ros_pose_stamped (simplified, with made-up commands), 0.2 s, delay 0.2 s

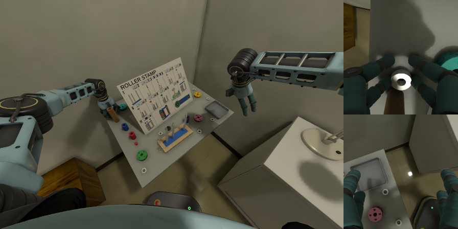R 551 -259 212, 19 -41 -89, -90 -43 0, 112, tips 19 -66 131, 19 66 131, -19 66 131, -19 -66 131. L 553 449 15, 0 0 -100, 82 -57 0, 18, tips 19 18 130, 19 -16 129, -19 -21 131, -19 22 131. Base. Head 7 51. Camera 130 10 592, 62 8 -78, 12 -99 0
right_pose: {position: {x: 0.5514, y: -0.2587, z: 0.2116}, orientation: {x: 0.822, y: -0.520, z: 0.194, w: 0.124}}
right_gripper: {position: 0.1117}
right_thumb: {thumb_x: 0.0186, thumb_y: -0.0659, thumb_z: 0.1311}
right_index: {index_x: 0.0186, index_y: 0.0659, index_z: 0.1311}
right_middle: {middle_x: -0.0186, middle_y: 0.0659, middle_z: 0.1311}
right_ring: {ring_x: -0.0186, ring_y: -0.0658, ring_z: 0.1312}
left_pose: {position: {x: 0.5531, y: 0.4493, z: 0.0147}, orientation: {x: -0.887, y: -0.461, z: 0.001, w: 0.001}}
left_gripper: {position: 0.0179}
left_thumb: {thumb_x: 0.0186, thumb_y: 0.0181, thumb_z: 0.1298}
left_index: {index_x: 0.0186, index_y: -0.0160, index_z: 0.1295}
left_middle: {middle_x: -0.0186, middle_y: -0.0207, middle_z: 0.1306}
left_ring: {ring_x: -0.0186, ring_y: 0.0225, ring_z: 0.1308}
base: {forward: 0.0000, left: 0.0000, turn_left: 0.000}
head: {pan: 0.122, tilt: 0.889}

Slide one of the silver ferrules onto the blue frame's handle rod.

right_pose: {position: {x: 0.5516, y: -0.2586, z: 0.2116}, orientation: {x: 0.823, y: -0.520, z: 0.194, w: 0.123}}
right_thumb: {thumb_x: 0.0186, thumb_y: -0.0658, thumb_z: 0.1312}
right_index: {index_x: 0.0186, index_y: 0.0657, index_z: 0.1312}
right_middle: {middle_x: -0.0186, middle_y: 0.0657, middle_z: 0.1312}
right_ring: {ring_x: -0.0186, ring_y: -0.0657, ring_z: 0.1312}
left_pose: {position: {x: 0.5534, y: 0.4492, z: 0.0337}, orientation: {x: -0.887, y: -0.461, z: 0.000, w: 0.001}}
left_gripper: {position: 0.0256}
left_thumb: {thumb_x: 0.0186, thumb_y: 0.0208, thumb_z: 0.1314}
left_index: {index_x: 0.0186, index_y: -0.0214, index_z: 0.1315}
left_middle: {middle_x: -0.0186, middle_y: -0.0212, middle_z: 0.1316}
left_ring: {ring_x: -0.0186, ring_y: 0.0209, ring_z: 0.1316}
